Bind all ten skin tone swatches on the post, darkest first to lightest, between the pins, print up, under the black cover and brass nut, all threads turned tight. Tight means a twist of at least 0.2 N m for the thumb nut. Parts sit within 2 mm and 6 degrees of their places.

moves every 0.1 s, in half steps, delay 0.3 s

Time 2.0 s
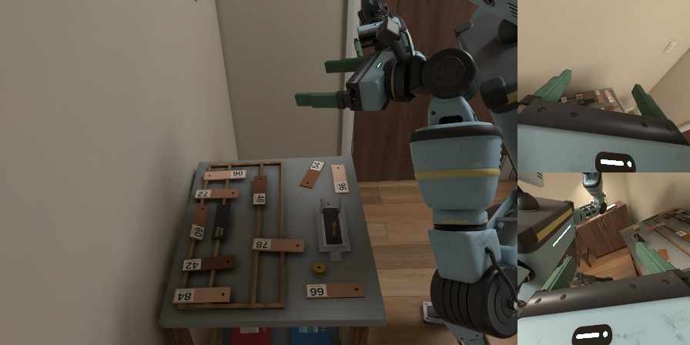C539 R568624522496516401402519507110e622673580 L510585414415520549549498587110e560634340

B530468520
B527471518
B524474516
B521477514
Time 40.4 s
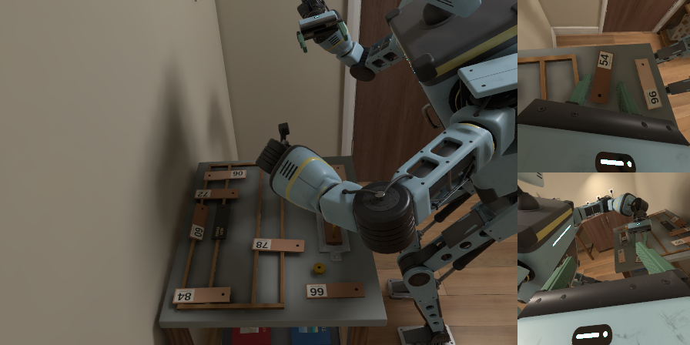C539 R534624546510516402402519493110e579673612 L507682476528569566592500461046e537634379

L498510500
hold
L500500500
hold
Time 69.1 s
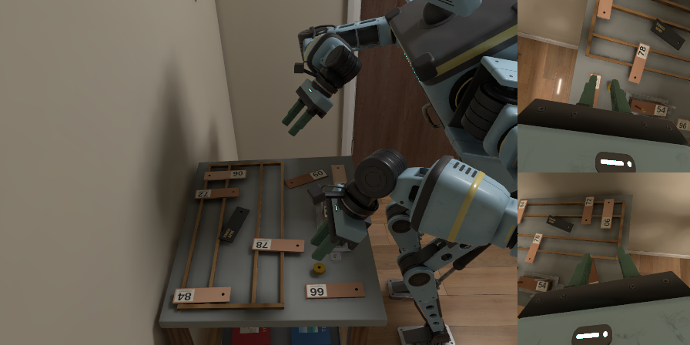C539 R501658489431570482474500597046e529635575 L509662387450587502505500600026e601620346

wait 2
B497500505
B488500518
B478501533
B474501538
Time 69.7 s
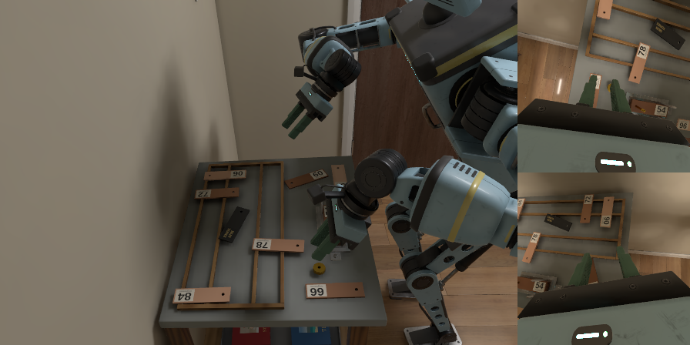C539 R501660489432571482474500597046e529636575 L509662387450587502505500600026e601620346

B479501530
B491500514
hold
hold
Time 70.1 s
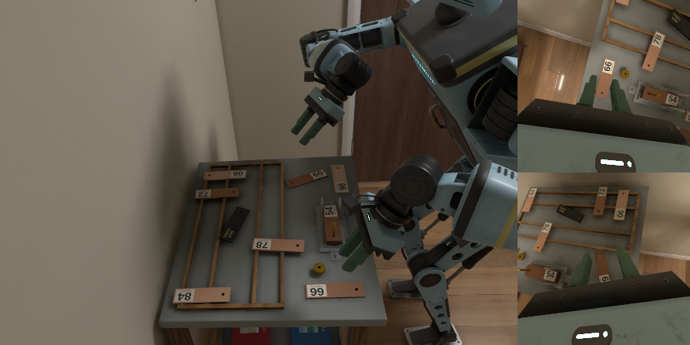C539 R509660479433571476467500594046e530636567 L525662377450587498497500600026e621620344

hold
hold
hold
hold
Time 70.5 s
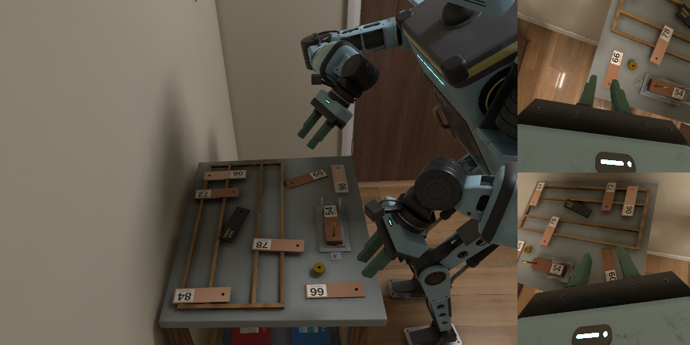C539 R511660476434571475464500593046e531636564 L529662375450587497494500600026e626620344

hold
hold
hold
hold
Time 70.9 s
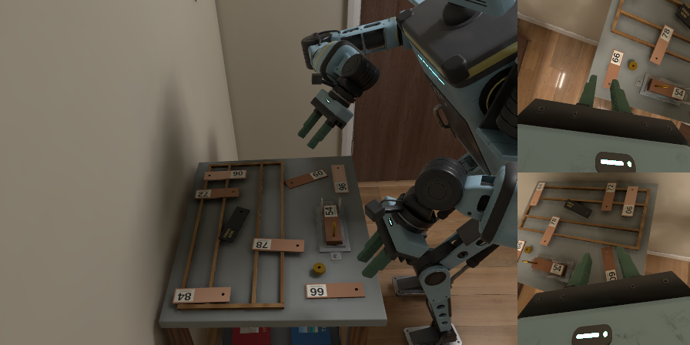C539 R512660476434571475464500593046e531636564 L530662375450587497494500600026e626620344

hold
hold
R494514498
R486532494
R476556489
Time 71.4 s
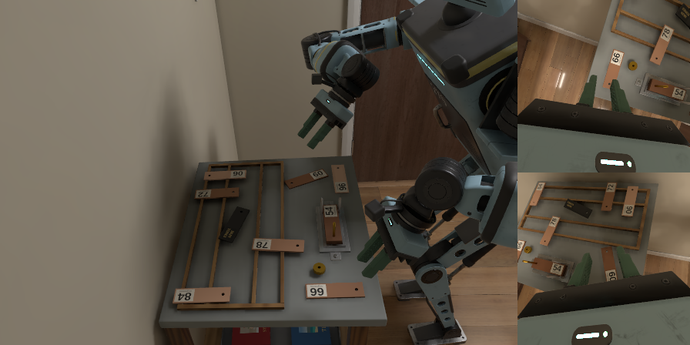C539 R512660476434571475464500593046e531636564 L530662375450587497494500600026e626620344

R470572487
R470572487
R476562489
R482546492e506516496
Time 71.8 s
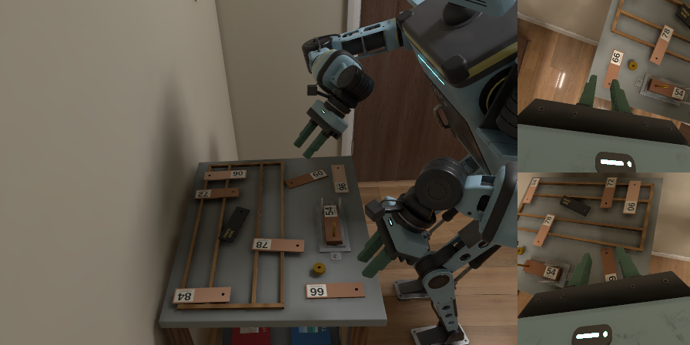C539 R508668475434571475465500593046e531639564 L530662375450587497494500600026e626620344

R488530494e502508498
R494514498
hold
hold
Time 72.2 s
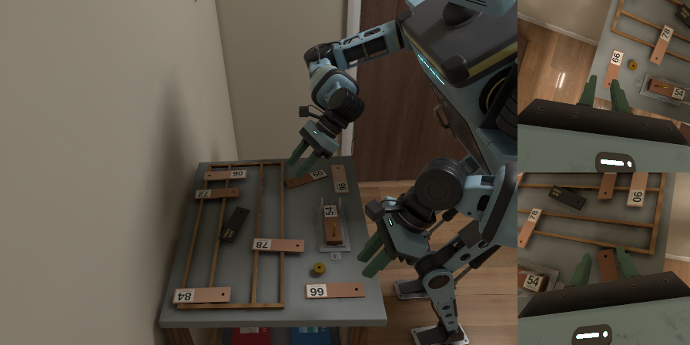C539 R503680472434571475464500593046e533645564 L530662375450587497494500600026e626620344

R500500500
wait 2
R500510500
R502520500
R502528500
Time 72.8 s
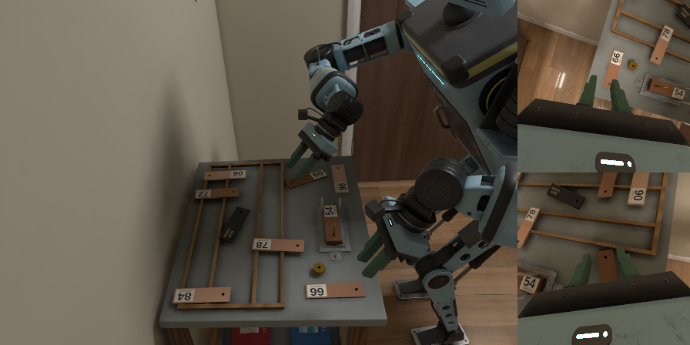C539 R503682472434571475464500593046e533646564 L530662375450587497494500600026e626620344

R502530500
R502526500
R500518500
R500510500
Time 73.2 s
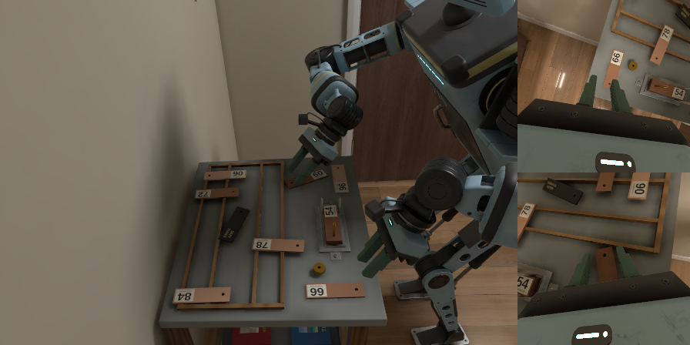C539 R503686472434571475464500593046e534648564 L530662375450587497494500600026e626620344

hold
hold
hold
hold
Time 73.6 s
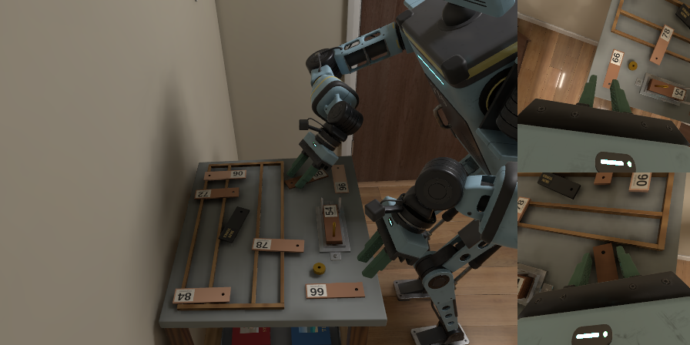C539 R503689472434570475464500593046e535650564 L530662375450587497494500600026e626620344

R500502500500500500460
R500502500500500498460
R500502500500500498460
R502502498500500500490
R500494496500498500490
R500480494498492500490
R498470488498484500500
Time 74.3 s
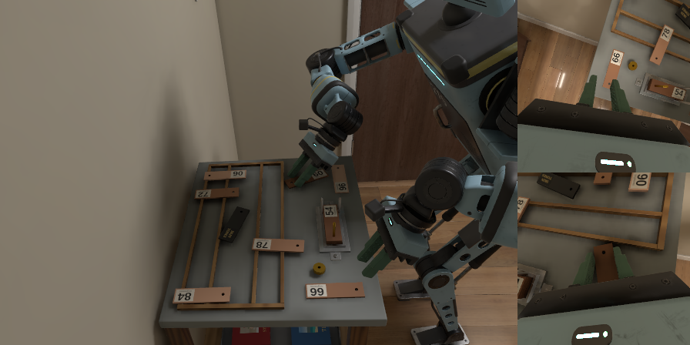C539 R503689472434571475464500593035e535650564 L530662375450587497494500600026e626620344

R498468478500474500500
R497468470500466500500e490466510
R495472468500464500500e490466512
R495476468500462500500e492470510
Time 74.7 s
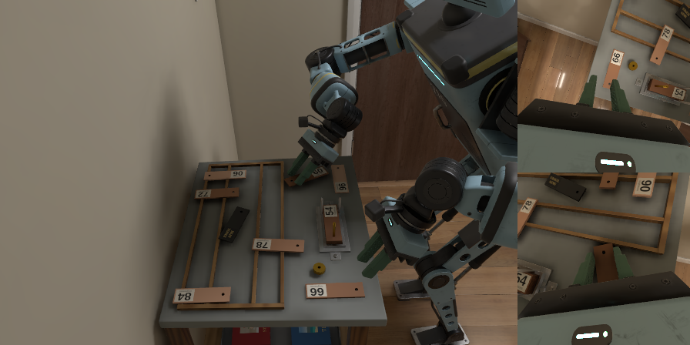C539 R503686471435570471459500591035e534648565 L530662375450587497494500600026e626620344

R497476470498462500500e494472510
R497474470498462500500
R497474470500462500500
R499476468500462500500
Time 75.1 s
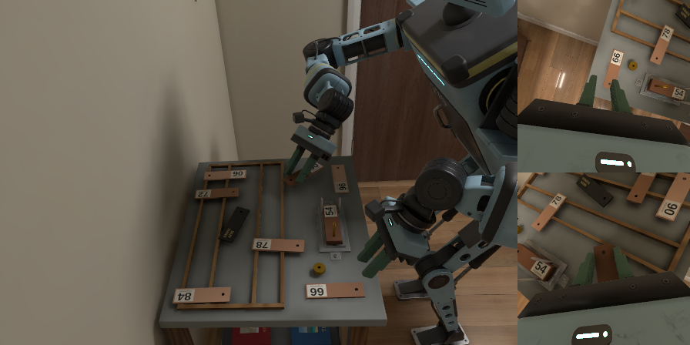C539 R502680464445571456437500577035e532642566 L530662375450587497494500600026e626620344

R499476468498462500500
R497474470498462500500
R497474472500462500500
R497476472500464502500
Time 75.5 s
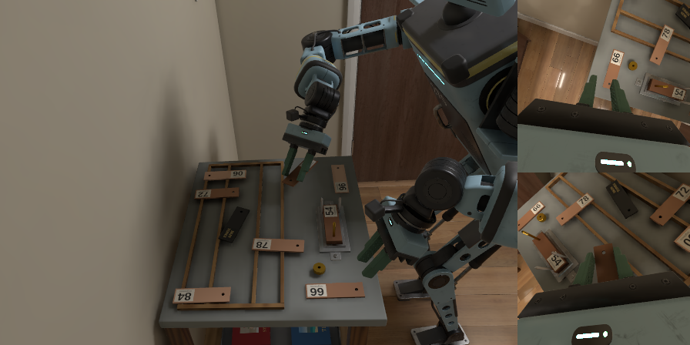C539 R502675457460571442417500556035e531635567 L530662375450587497494500600026e626620344

R499478474500464502500
R499478476500466500500
R500480480498470500500
R500486484498478500500
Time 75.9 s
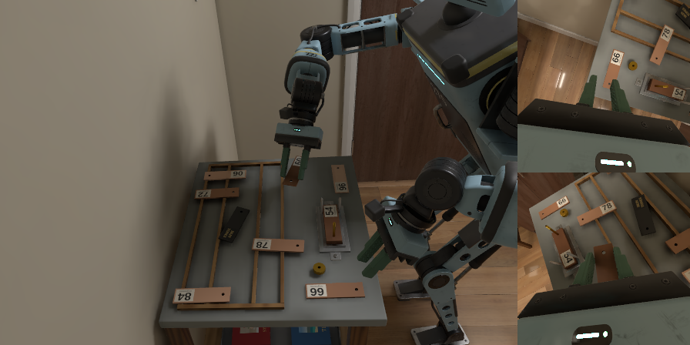C539 R501670451478571433405500531035e530630564 L530662375450587497494500600026e626620344

R500492488500486500500e498494484
R500496494500490502500
hold
R500498500
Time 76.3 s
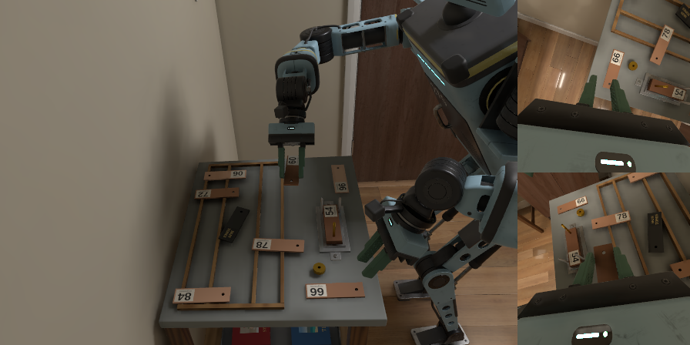C539 R501666447493570429400500510035e529629560 L530662375450587497494500600026e626620344

hold
hold
hold
R510502488502500500500
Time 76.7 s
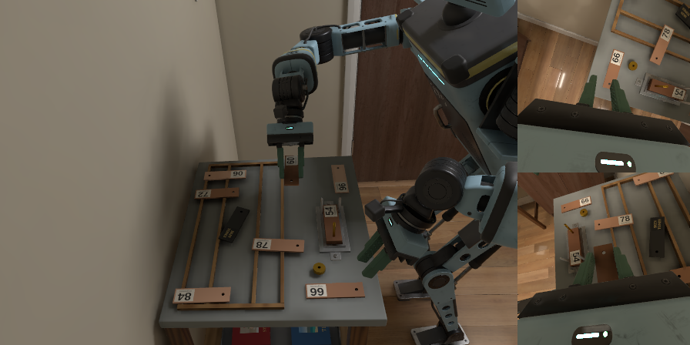C539 R501665446496570429400500505035e529629558 L530662375450587497494500600026e626620344

R521504470504500498500
R539506447508500498500
R553508431510498500500
R562510421510498500500
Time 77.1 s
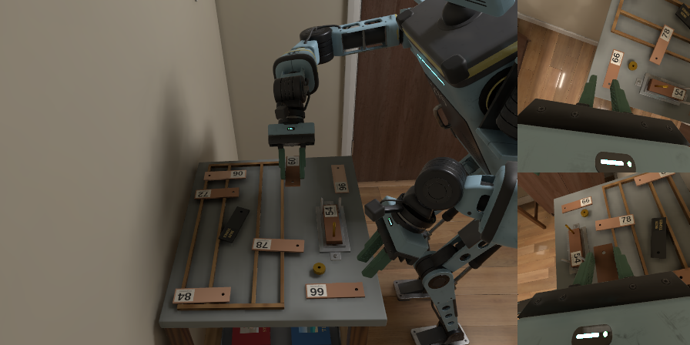C539 R503665444496571430400500505035e529628558 L530662375450587497494500600026e626620344

R562510421510498500500
R554508429510498500500
R543510443508500500500
R529510461504500498500
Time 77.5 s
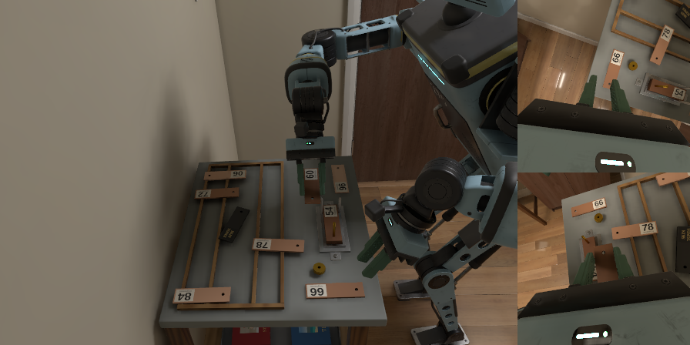C539 R514667429498576435400500504035e529626544 L530662375450587497494500600026e626620344

R518510478502500500500
R508510490
hold
hold
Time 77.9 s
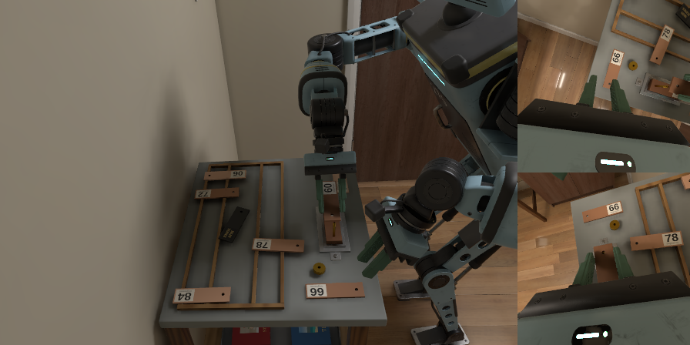C539 R522669418498579439400501504035e531624530 L530662375450587497494500600026e626620344

hold
hold
hold
R500502500
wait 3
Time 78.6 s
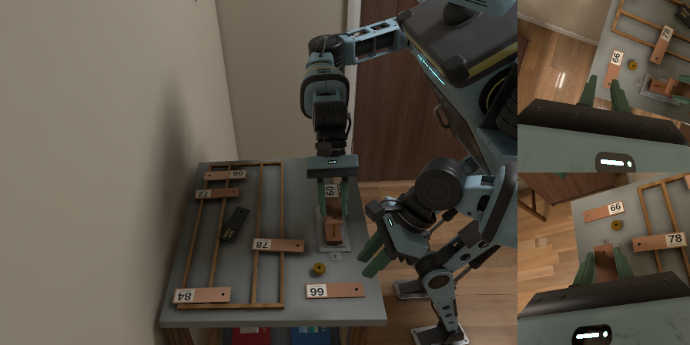C539 R523670417498579439400500504035e532625528 L530662375450587497494500600026e626620344

R500502500502498498500
R502504498
R500508496
R500512498
R500512500
